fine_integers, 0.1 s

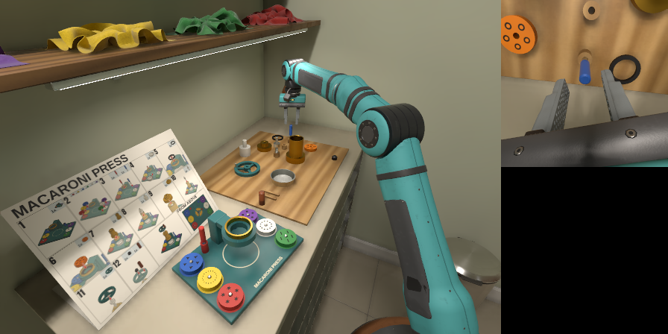R 690 -654 117, 0 0 -100, 96 29 0, 38. Camera 337 404 559, 41 -75 -52, -89 -46 -4
68995,-65355,11718,-18683,-25216,-28,3836

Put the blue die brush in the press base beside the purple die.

69033,-65385,8823,-18689,-25223,-30,3836
